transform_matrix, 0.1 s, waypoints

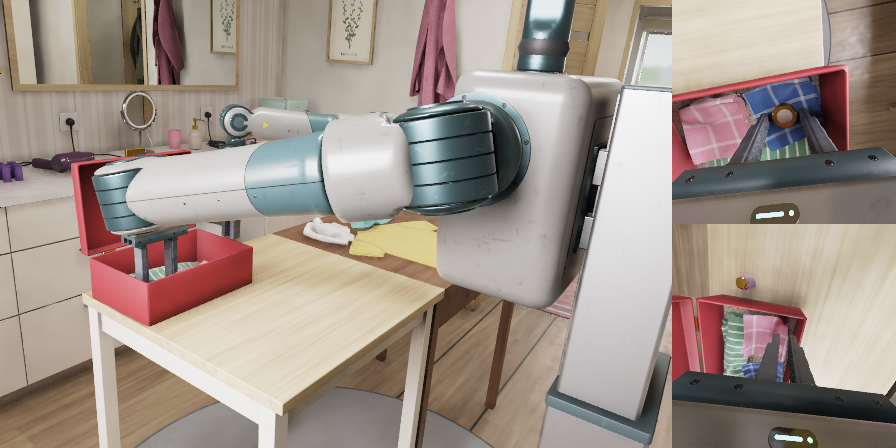R 711 -46 133, 0 6 -100, -100 -5 0, 15. L 740 137 36, 0 -1 -100, 1 100 -1, 54. Base. Camera -161 769 534, 55 -78 -30, -80 -59 7
right matrix: 0.055 -0.999 -0.005 0.711 -0.996 -0.055 0.065 -0.046 -0.065 0.001 -0.998 0.133; gripper: 0.015
left matrix: -1.000 0.010 0.003 0.740 0.010 1.000 -0.005 0.137 -0.003 -0.005 -1.000 0.036; gripper: 0.054
base: 0.000 0.000 0.000

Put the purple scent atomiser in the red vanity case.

right matrix: 0.055 -0.999 0.001 0.711 -0.996 -0.054 0.069 -0.046 -0.069 -0.005 -0.998 0.134
left matrix: -1.000 0.011 0.001 0.737 0.011 1.000 0.000 0.139 -0.001 0.000 -1.000 0.107
base: 0.000 0.000 0.001
